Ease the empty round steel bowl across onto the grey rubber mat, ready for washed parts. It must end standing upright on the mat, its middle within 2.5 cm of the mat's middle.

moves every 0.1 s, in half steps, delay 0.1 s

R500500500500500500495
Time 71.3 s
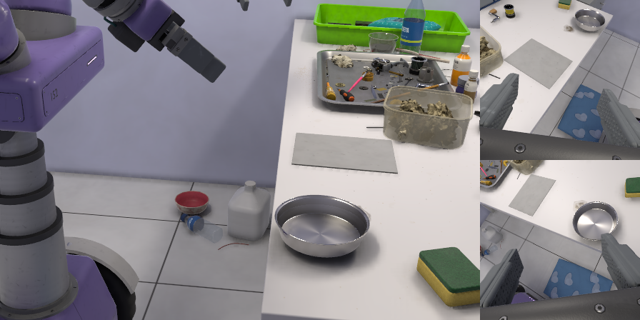C526 R485561456560565546550514414094e400476462 L515574604531552420406505467094e443495630

R508512506496498501500
R519532516487494503485
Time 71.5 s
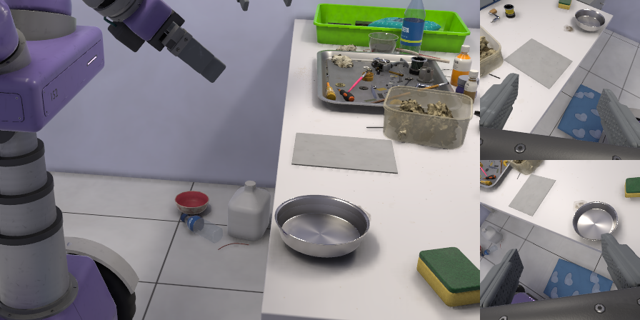C526 R485561456560565545550514414094e400476462 L515574604531552420406505467094e443495630

R531556526478492505500
R540574534472490508480
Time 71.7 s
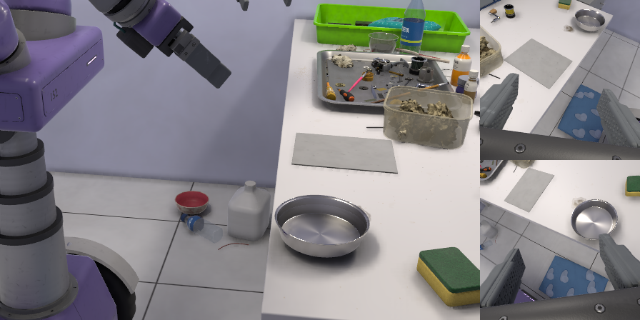C526 R487566459558569543552509415082e402476461 L515573604531552420406505467094e443495630

R545582538468486509500
R545586538467486510491
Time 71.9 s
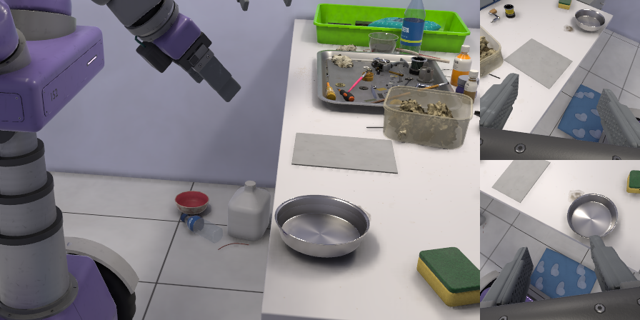C526 R492574463554575538555502417069e408478461 L515574604531552420406505467094e443495630

R546586535465488509500
R546586532465488509490
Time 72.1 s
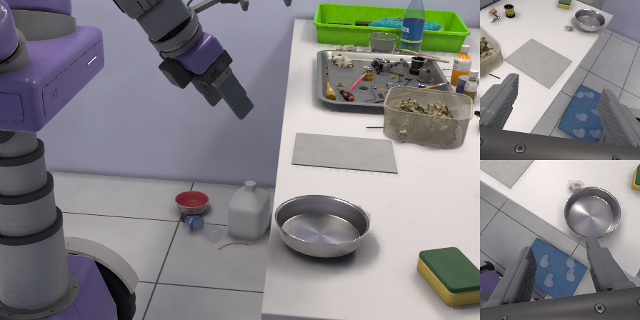C526 R497584467549582531560494420060e416481461 L515574604531552420406505467094e443495630

R546588529465486509500
R545590528465486509491
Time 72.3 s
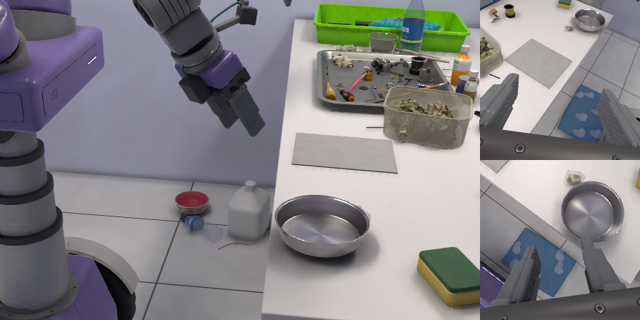C526 R502594470545586522564486425050e425485463 L515574604531552420406505467094e443495630

R544590523467488507500
R544590518468488509500
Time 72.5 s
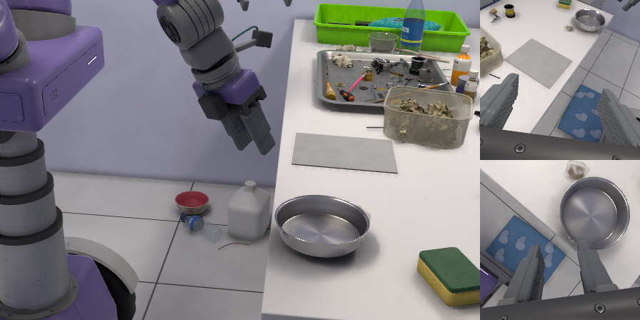C526 R507604473541590513569479431041e435490469 L515574604531552420406505467094e443495630

R540586510468488509500
R535578504471490506500
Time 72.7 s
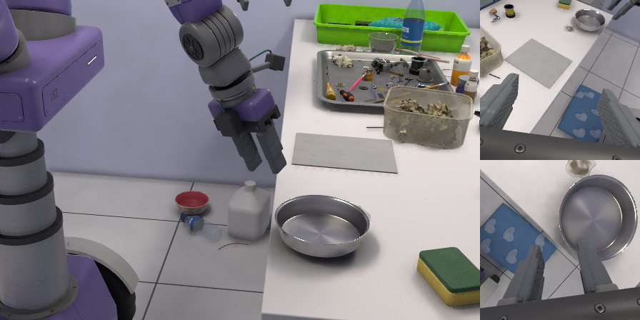C526 R512613475538592504573473437041e445496477 L515574604531552420406505467094e443495630

R524562498477492504500
R516546494483494504500
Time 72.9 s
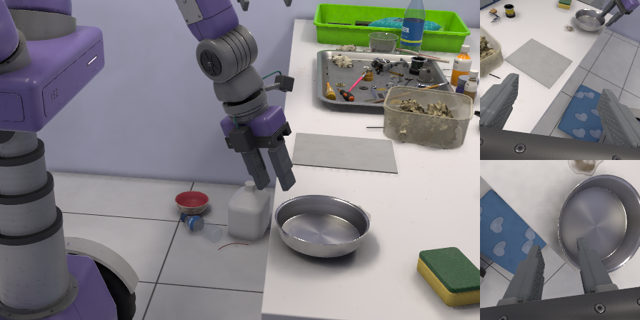C526 R515622475536593496576469443041e453503486 L515574604531552420406505467094e443495630

R509528495490496503500
hold
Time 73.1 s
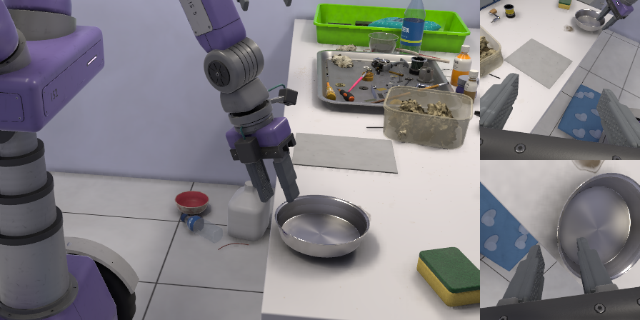C526 R517626475534594492578467446041e457507491 L515574604531552420406505467094e443495630

hold
hold
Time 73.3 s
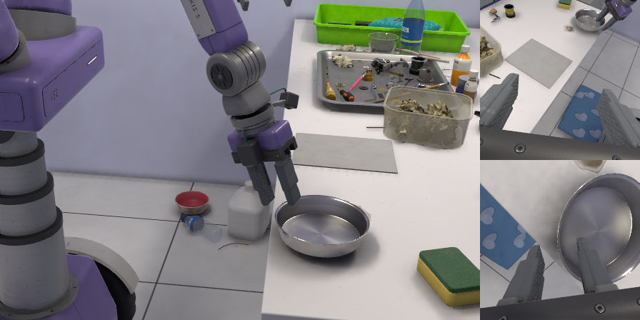C526 R517626475534594491578467447041e458509492 L515574604531552420406505467094e443495630

R502502499
R507516499
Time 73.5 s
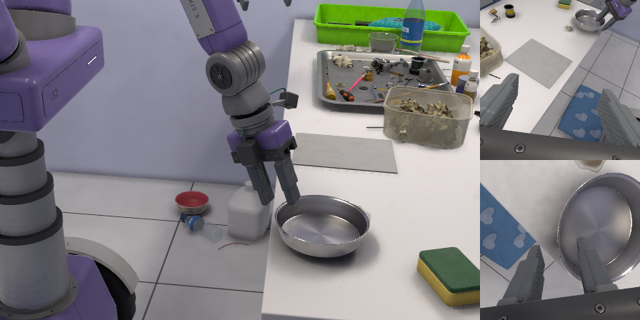C526 R517626475534594491578467447041e458509492 L515573604531552420406505467094e443495630

R511530498
R511532498
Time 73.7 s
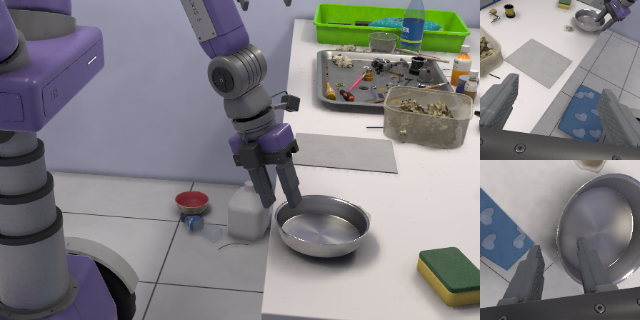C526 R518629474534594491578467447041e458510492 L515574604531552420406505467094e443495630

R509522498
R504512499
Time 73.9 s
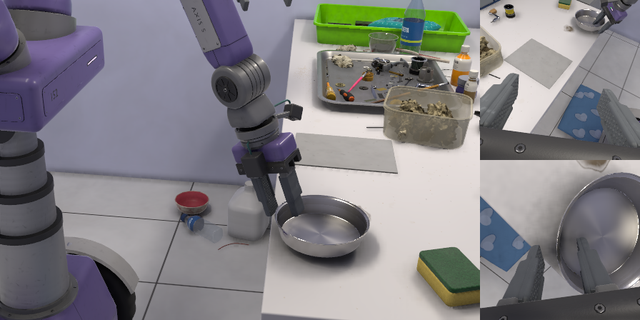C526 R519632474534594491578467447041e460514492 L515574604531552420406505467094e443495630

hold
hold
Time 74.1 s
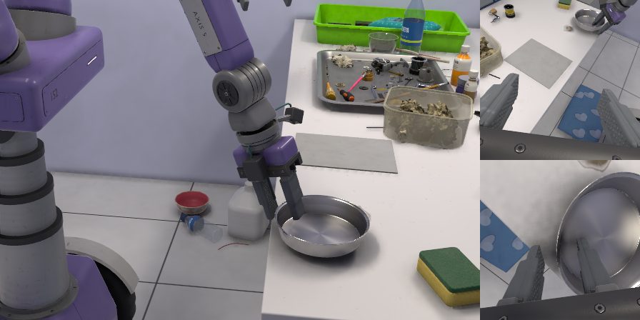C526 R519633474534594491578467447041e460515492 L515574604531552420406505467094e443495630

R500498500500500500460
hold
R500500500
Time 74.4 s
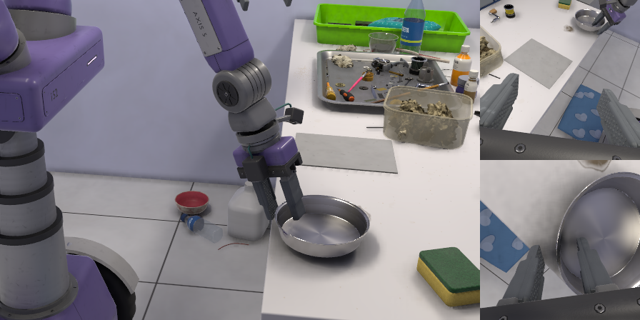C526 R519633474534594491578467447041e460515492 L515574604531552420406505467094e443495630

hold
hold
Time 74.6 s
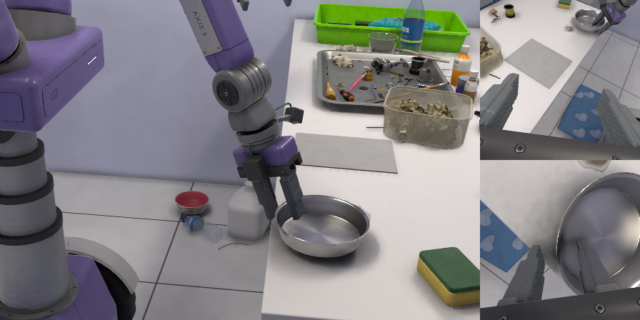C526 R519633474534594491578467447034e460515492 L515574604531552420406505467094e443495630

hold
hold
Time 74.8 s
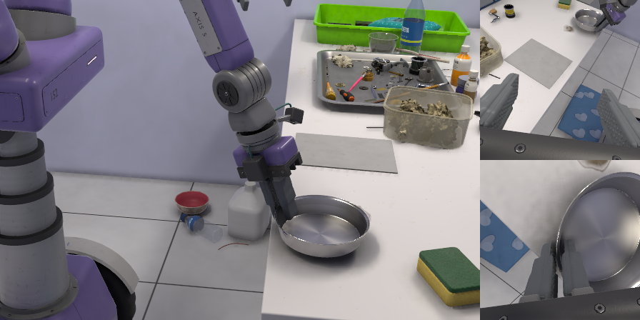C526 R519633474534594491578467447006e460515492 L515574604531552420406505467094e443495630

hold
R501498502
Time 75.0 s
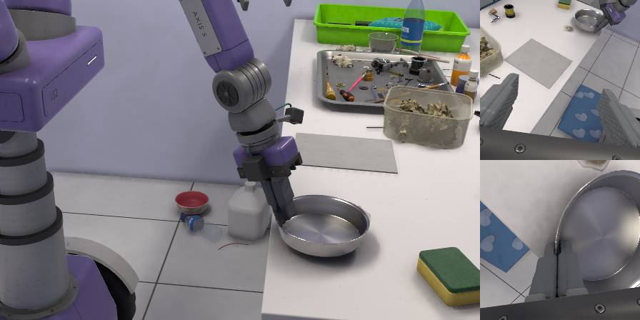C526 R519633474534594491578467447006e460515491 L515574604531552420406505467094e443495630

R501486502
R501470502
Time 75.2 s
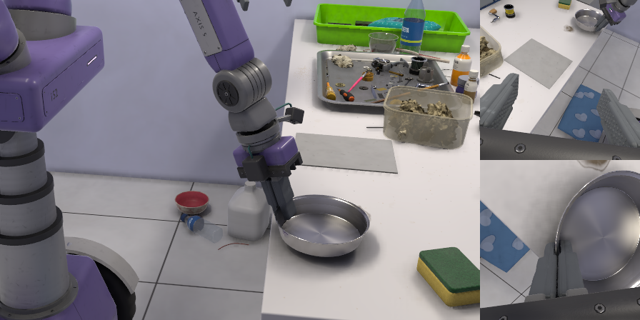C526 R519633474534594492578467447006e460515491 L515574604531552420406505467094e443495630

R502452499
R499446498
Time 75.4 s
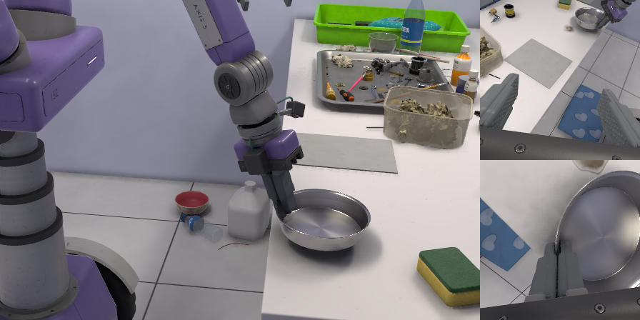C526 R519629474533594492578468447006e460513492 L515574604531552420406505467094e443495630

R500464500
R502486499
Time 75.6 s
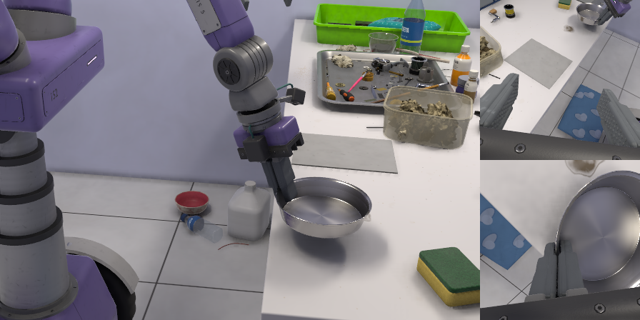C526 R519623474534594492578467447006e458509494 L515573604531552420406505467094e443495630

hold
hold
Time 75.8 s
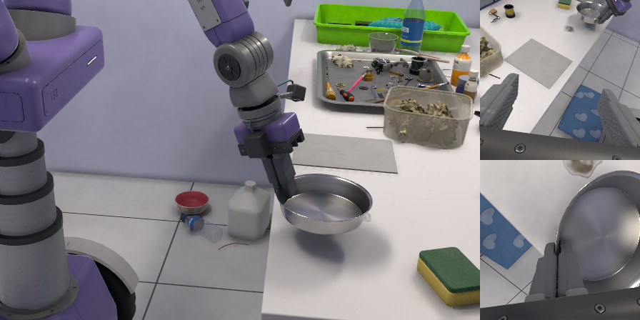C526 R519623474534594492578467447006e457508494 L515574604531552420406505467094e443495630

R504494517499498498500
R510492536497494497500
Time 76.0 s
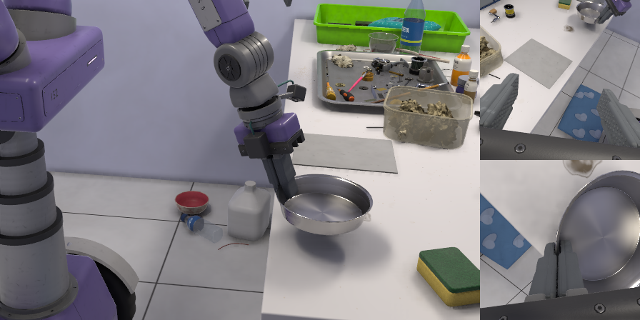C526 R519623474534594492578467447006e457508494 L515574604531552420406505467094e443495630

R515490558499488498500
R519490571499486498500
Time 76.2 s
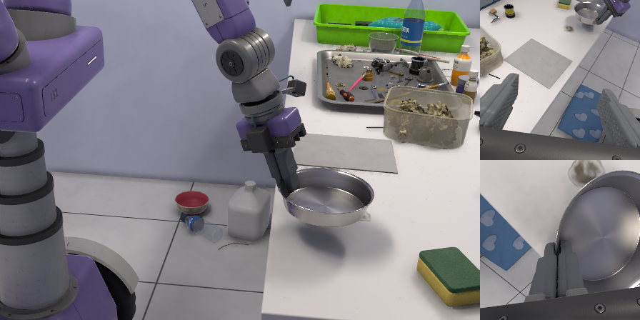C526 R521622479534594492580467449006e457508497 L515574604531552420406505467094e443495630

R522490584499484498500
R524490593500482497500
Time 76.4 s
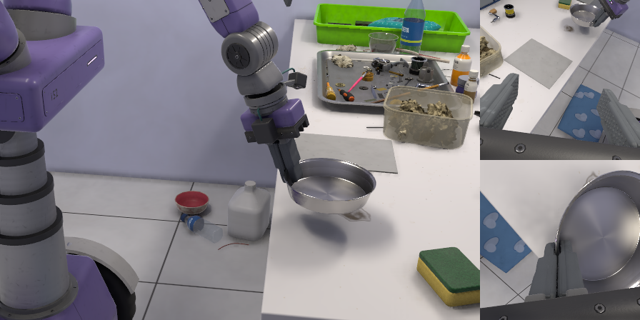C526 R523621488535594494582467454006e458507502 L515574604531552420406505467094e443495630

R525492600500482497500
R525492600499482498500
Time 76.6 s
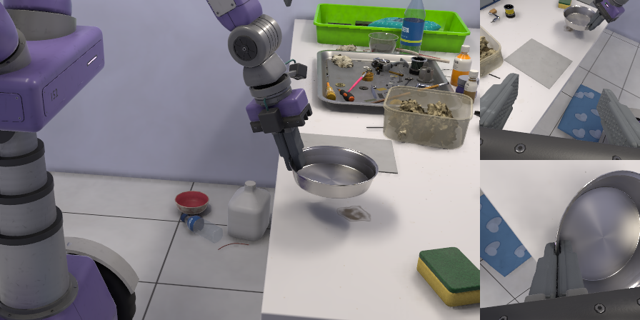C526 R525620498535594497585467460006e458508507 L515574604531552420406505467094e443495630

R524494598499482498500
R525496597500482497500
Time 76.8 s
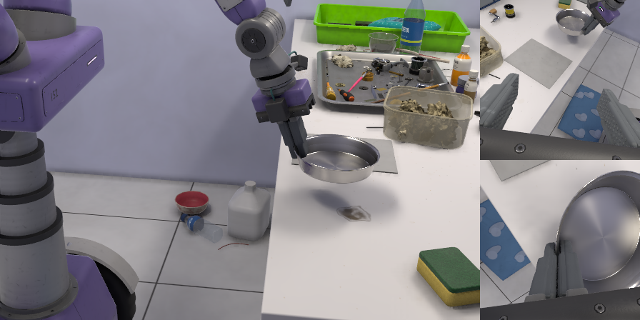C526 R528620509535594499588467466005e457509515 L515574604531552420406505467094e443495630

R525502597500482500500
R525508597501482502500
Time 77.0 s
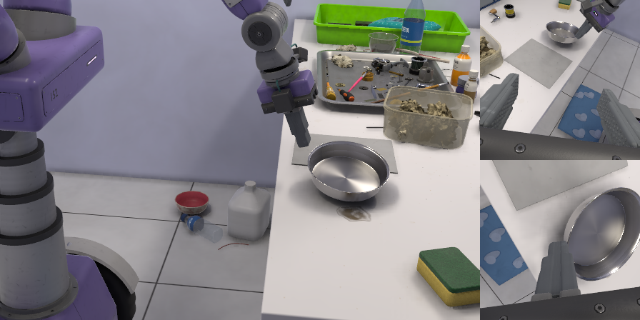C526 R531619520536593502590466472000e457511521 L515573604531552420406505467094e443495630

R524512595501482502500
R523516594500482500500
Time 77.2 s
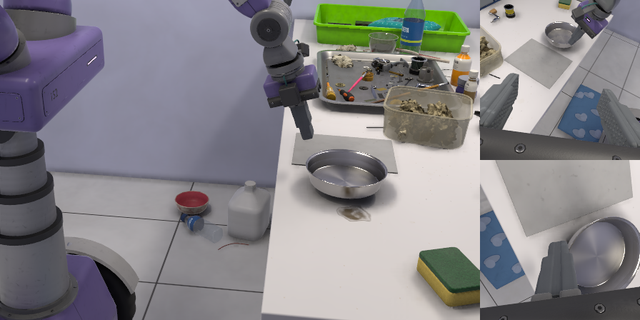C526 R534620530535594504592467478000e457515526 L515574604531552420406505467094e443495630

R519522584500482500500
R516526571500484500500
